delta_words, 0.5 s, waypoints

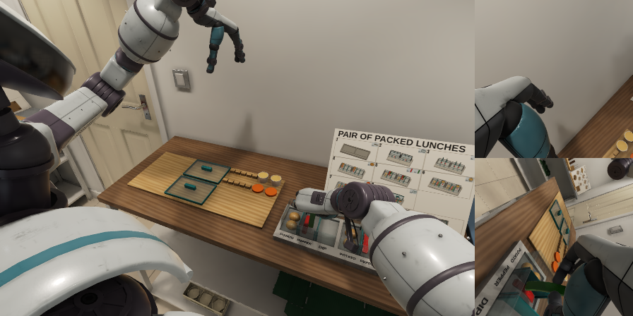R 198 600 570, 24 82 53, -87 -5 49, 3, tips 25 40 133, 27 73 135, 8 55 85. L -50 229 889, 0 100 0, -66 0 -75, 119, tips 22 14 152, 30 -130 154, 6 -130 154. Base. Camera 716, -3 57 82, 100 6 0

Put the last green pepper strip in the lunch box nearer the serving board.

R down 42 ccw 1 tipright 2 close 3t500501499i501499500m500500500 L right 0 tipaway 0 B500500500
